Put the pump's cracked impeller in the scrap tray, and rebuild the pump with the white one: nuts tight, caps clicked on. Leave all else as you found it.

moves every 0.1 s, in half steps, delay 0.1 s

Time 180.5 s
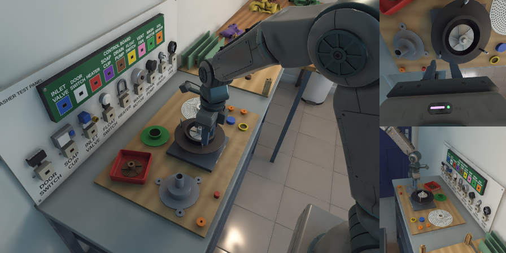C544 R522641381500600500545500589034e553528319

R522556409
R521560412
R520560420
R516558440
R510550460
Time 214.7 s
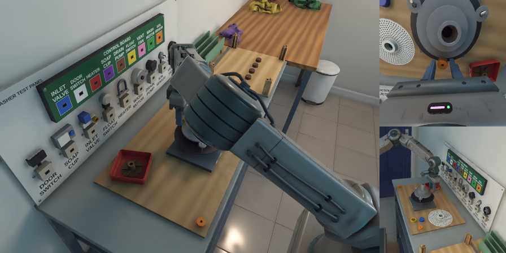C544 R500645410500600500483500401035e517564326

R500498500500376500500
R499500498502376499500
R500498500500376500500
R500498500500376500500
R501498502500376500500e525480517
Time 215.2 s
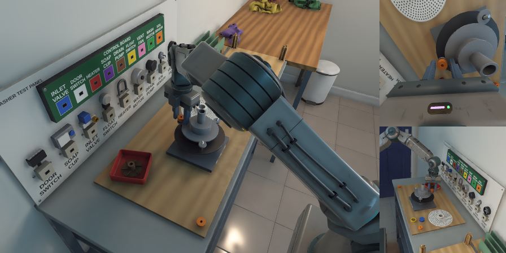C544 R500645409500600500582500442035e523556330

R500498500500378500500
R500500500500378500500
R501500502500376500500
R501498502502376499500
R499498498502376499500e527484516
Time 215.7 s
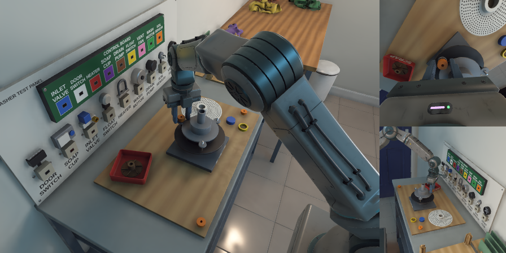C544 R501645410500600500587500549035e531551335

R499498498500378500500
R500500500500378500500
R501498502500376500500
R502498499500376500500e526490519
R500500500500378500500
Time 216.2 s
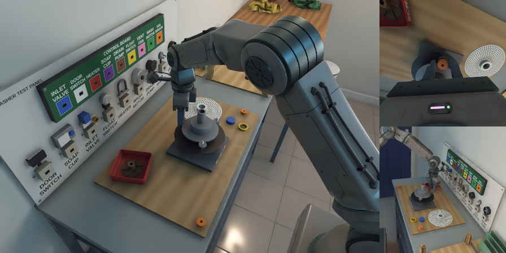C544 R500645410500600500493500600035e539547341

R500500500500380500500
R500498500500418500500
R500498500500464500465
hold
hold
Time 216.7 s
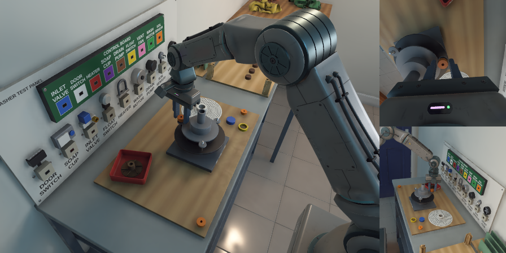C544 R500645410500600500422500563025e544546345

hold
R500502500500504500500
R500502500500542500500
R500502500500588500500
R500502500500616500500e470508476
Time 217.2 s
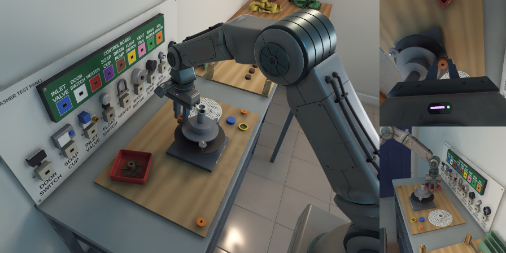C544 R501645410500600500430500571024e544546344

R500502500500624500500
R500502500500624500500
R500502500500624500500
R500502500500624500500e466514477
R500502500500624500500
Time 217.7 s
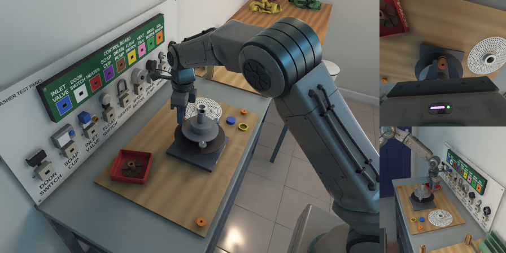C544 R501645410500600500531500595024e536548338

R500502500500624500500
R500502500498624501500
R500504500498624501500e468522480
R500504500498624501500
R500504500500624500500
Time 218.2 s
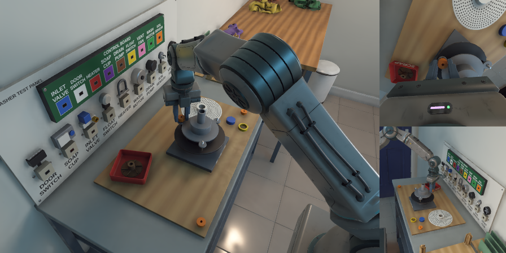C544 R500645409500600500599500513024e528552333

R500504500500624500500
R500504500500624500500e471528481
R500504500500624500500
R502504499500622500500
R502504499500622500500e473530484
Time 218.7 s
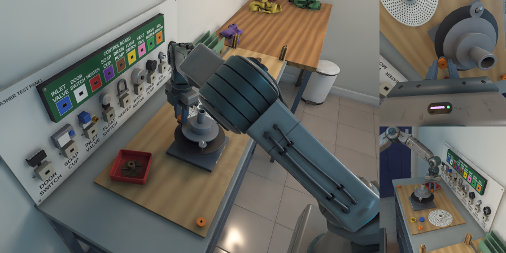C544 R500645410500600500554500416024e521559328

R502504499500624500500
R502504499500622500500
R502504499500584500500
R502504499500536500500
Re493508497
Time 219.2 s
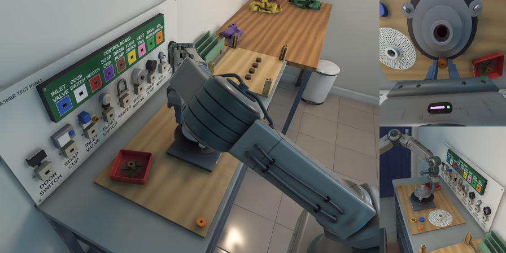C544 R500645410500600500458500409024e515565325

hold
hold
R500500500500500500500
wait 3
R500500500500500500510
hold
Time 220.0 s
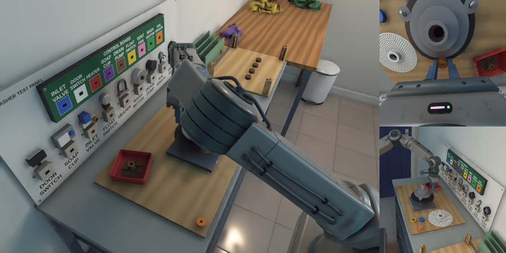C544 R500645410500600500454500411024e515566325

R500500500500498500500
R502500499500466500500
R502502499500420500500
R503502501500388500500
R500502500500378500500e520476513
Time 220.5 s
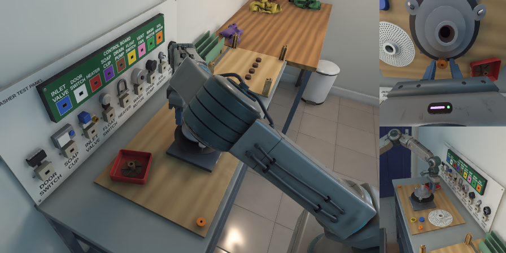C544 R500645409500600500479500402034e516564326

R500500500500376500500
R500500500500376500500
R501498502500376500500
R500498500500376500500e526476514
R500498500500378500500
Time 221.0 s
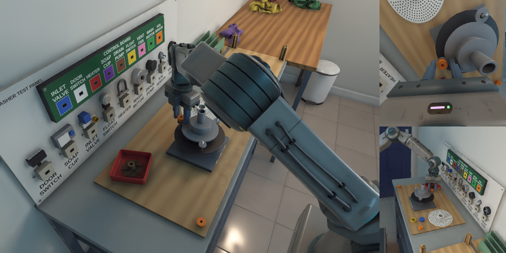C544 R501645410500600500579500439034e523557330

R500500500500378500500
R501500502500376500500
R500500500500376500500e527482516
R500500500500378500500
R500500500500378500500
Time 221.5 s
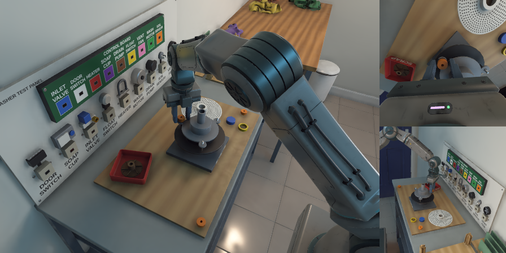C544 R501645410500600500589500545034e530551335

R500498500501376502500
R500498500501376502500
R500500500502376499500e524490518
R500500500502378499500
R499500498500378500500
